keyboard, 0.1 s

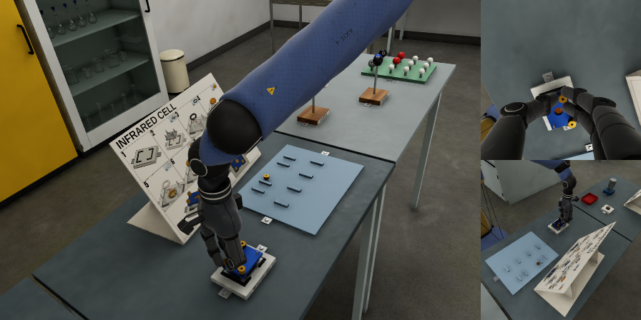R -92 629 546, -1 100 0, -53 0 85, 4, tips 0 -15 176, 15 9 178, -15 14 178. Camera 684, -6 57 82, 100 10 0

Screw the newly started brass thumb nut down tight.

> a1 e12 x4 middle 0 -1 0
